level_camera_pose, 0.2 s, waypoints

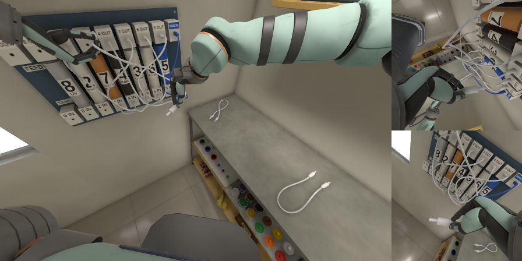R -62 248 344, -20 97 -13, -55 0 84, 0, tips 10 32 104, 14 46 105, 6 38 52. L -265 92 395, 63 -5 78, -20 -97 10, 1, tips 12 -31 104, 19 -47 105, 4 -43 106. Base. Head 8 46. Camera 1492, 0 74 67, 100 0 0
R484562336480597487445500584000t500500500i500500500m500500500 L434523349563495578480403510001t500500500i500500500m500500500 B500500500 E500500

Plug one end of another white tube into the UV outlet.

Rt504512496i502489496m500499503 L433523349563495578480403510000t502486495i499507497m500506497 B507513560
